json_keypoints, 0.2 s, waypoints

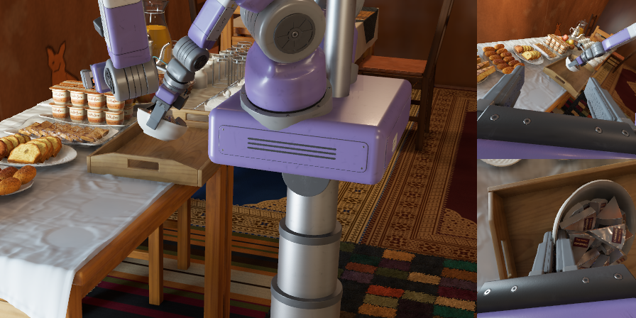R 528 -443 115, 48 -6 -87, 3 -100 8, 8. L 363 104 381, 55 -81 -19, -79 -58 17, 94. Camera -294 1394 715, 29 -90 -33, -95 -31 3
{"right": {"points": [470.1, -435.9, 219.3, 527.7, -428.9, 113.3, 528.6, -457.0, 115.7]}, "left": {"points": [296.0, 201.2, 404.4, 317.3, 70.7, 391.3, 407.7, 137.2, 371.4]}}

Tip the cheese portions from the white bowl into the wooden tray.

{"right": {"points": [451.3, -457.5, 211.5, 529.7, -435.3, 122.8, 530.3, -455.2, 120.7]}, "left": {"points": [295.2, 201.5, 404.6, 316.6, 71.0, 391.5, 407.0, 137.6, 371.6]}}
